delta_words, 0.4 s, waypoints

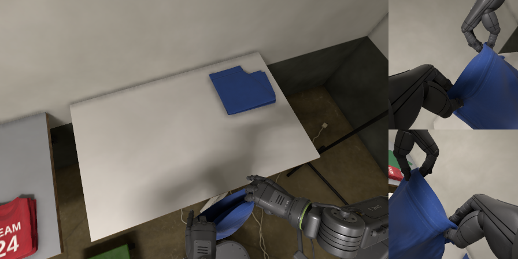R 143 596 73, -29 94 20, -77 -35 54, 1, tips 13 26 103, 18 40 105, 3 39 106, -11 38 102, -23 70 92. L 34 595 7, 2 94 35, -5 35 -94, 0, tips 14 -27 103, 18 -39 104, 3 -38 105, -10 -38 102, -24 -73 93. Base. Camera 1080, 1 92 40, 100 -1 0

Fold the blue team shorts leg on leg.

R right 1 down 43 near 3 tipnear 4 ccw 1 tipright 6 close 1t506539476i496475484m502486491r500501500 L right 1 down 43 near 3 tipnear 7 cw 1t504463477i496524485m501512492r500499500l500499500 B500500500
